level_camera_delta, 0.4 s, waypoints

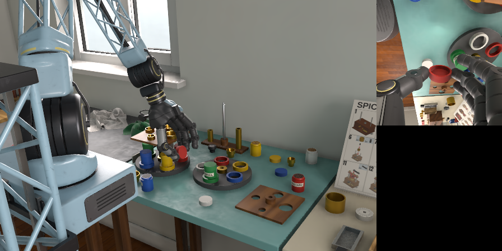R -57 558 1222, 33 94 -6, 52 -14 84, 39, tips 0 -31 175, 30 41 178, 0 32 179, -30 41 178. Camera 713, -2 36 93, 100 5 0

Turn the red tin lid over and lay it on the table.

R490505496491501482485t500504499i500500500m500493499r500500500
